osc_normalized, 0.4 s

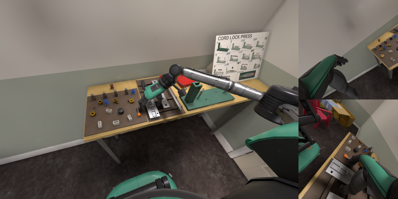R 456 -159 22, 0 1 -100, 3 100 1, 66, tips 15 6 124, 24 87 125, 6 87 126, -9 40 66, -21 39 60. L 351 349 370, 0 0 -100, -100 0 0, 96, tips 15 12 123, 21 -106 124, 4 -106 125, -13 -107 122, -28 -104 102. Base. Head -18 42. Camera 144 -26 481, 60 -23 -77, -31 -95 5

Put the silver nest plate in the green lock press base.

[0.000, 0.001, -0.011, 0.000, 0.000, 0.000, -0.32, 0.000, 0.018, 0.000, 0.000, -0.019, 0.000, 0.000, -0.016, -0.003, 0.000, 0.000, 0.000, 0.000, 0.000, 0.000, 0.000, 0.000, 0.000, 0.000, 0.000, 0.000, -1.00, 0.000, 0.000, 0.000, 0.000, 0.000, 0.000, 0.000, 0.000, 0.000, 0.000, 0.000, 0.000, 0.000, 0.000, 0.000, 0.000, 0.000, 0.000, 0.000, 0.000]
